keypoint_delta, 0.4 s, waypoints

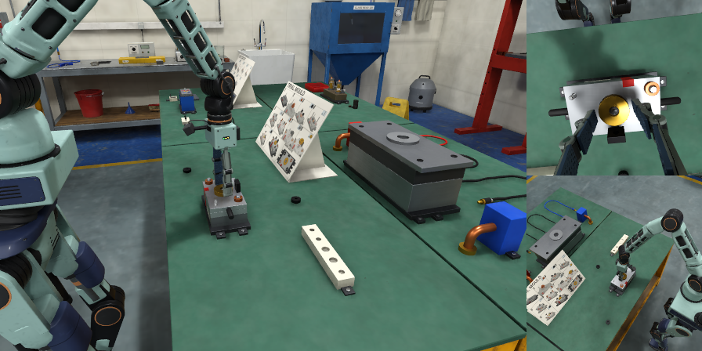R -114 454 895, 0 100 0, -42 0 91, 65. Base. Camera 552, 0 43 90, 100 0 0

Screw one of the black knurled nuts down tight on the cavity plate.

R533471509508501506490501496 B500500500
